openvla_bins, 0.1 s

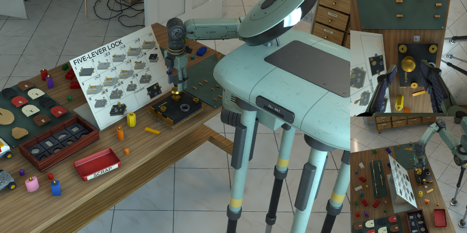R 4 -139 1831, 1 78 63, 70 45 -56, 56. Base. Camera 1960, 0 -78 -63

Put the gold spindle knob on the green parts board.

128 133 132 128 128 128 119 128 128 128
